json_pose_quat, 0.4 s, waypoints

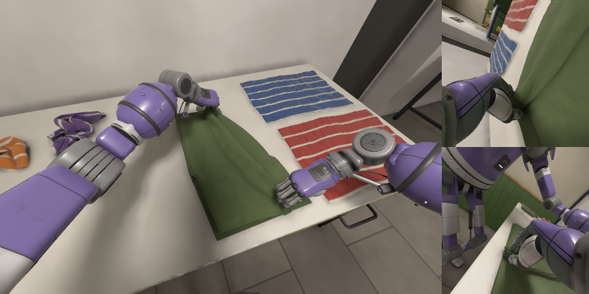R 335 -183 829, -9 28 -96, -30 91 29, 7, tips 16 37 124, 21 60 125, 4 60 125, -12 59 122. L 696 58 834, 43 20 -88, -33 94 5, 12, tips 15 -33 125, 21 -60 125, 4 -60 126, -13 -60 122. Base. Head 0 52. Camera 170 0 1280, 62 0 -79, 0 -100 0
{"right": {"position": [0.335, -0.183, 0.829], "rotation": [0.023, 0.157, -0.977, -0.145], "gripper": 0.007, "thumb": [0.016, 0.037, 0.124], "index": [0.021, 0.060, 0.125], "middle": [0.004, 0.060, 0.125], "ring": [-0.012, 0.059, 0.122]}, "left": {"position": [0.696, 0.058, 0.834], "rotation": [0.234, -0.154, 0.958, 0.066], "gripper": 0.012, "thumb": [0.015, -0.033, 0.125], "index": [0.021, -0.060, 0.125], "middle": [0.004, -0.060, 0.126], "ring": [-0.013, -0.060, 0.122]}, "base": [0.000, 0.000, 0.000], "head": [0.000, 0.907]}

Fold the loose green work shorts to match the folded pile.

{"right": {"position": [0.337, -0.191, 0.828], "rotation": [0.013, 0.157, -0.984, -0.080], "gripper": 0.024, "thumb": [0.015, 0.027, 0.124], "index": [0.021, 0.067, 0.125], "middle": [0.004, 0.066, 0.125], "ring": [-0.012, 0.068, 0.122]}, "left": {"position": [0.699, 0.050, 0.833], "rotation": [0.240, -0.154, 0.958, 0.018], "gripper": 0.024, "thumb": [0.015, -0.027, 0.125], "index": [0.021, -0.066, 0.125], "middle": [0.004, -0.066, 0.125], "ring": [-0.013, -0.067, 0.122]}, "head": [0.000, 0.909]}
